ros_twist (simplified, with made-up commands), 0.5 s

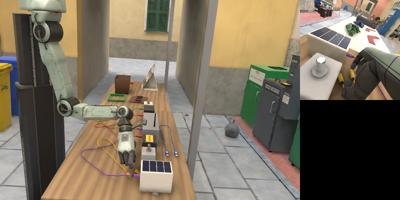R 615 190 43, 18 14 -97, 71 -70 3, 22, tips 22 27 129, 23 84 131, 8 52 89, -14 48 79. Base. Camera 1423 -450 697, -71 64 -29, 65 76 7

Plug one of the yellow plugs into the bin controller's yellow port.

twist: {linear: {x: 0.018, y: 0.019, z: -0.033}, angular: {x: 0.00, y: 0.00, z: 0.00}}
gripper: {position: 0.022}
thumb: {thumb_x: 0.000, thumb_y: 0.000, thumb_z: 0.000}
index: {index_x: 0.000, index_y: 0.000, index_z: 0.000}
middle: {middle_x: 0.000, middle_y: 0.000, middle_z: 0.000}
ring: {ring_x: 0.000, ring_y: 0.000, ring_z: 0.000}
cmd_vel: {linear: {x: 0.000, y: 0.000}, angular: {z: 0.000}}
